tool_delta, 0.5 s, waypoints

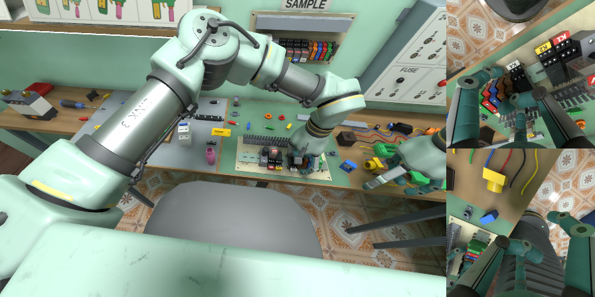R 432 391 178, 0 100 0, -13 0 -99, 78, tips 0 26 106, 50 29 147, -50 29 147. L 237 446 268, 0 100 0, -99 0 13, 58, tips 0 -27 105, 37 -21 148, -37 -21 147. Base. Head 7 55. Camera 471, 0 82 58, 100 0 0

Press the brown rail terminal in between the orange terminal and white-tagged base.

R511488495500500500499t500500501i500500500m500500500 L500502483500500500501t500498502i500500500m500500500 B500500500
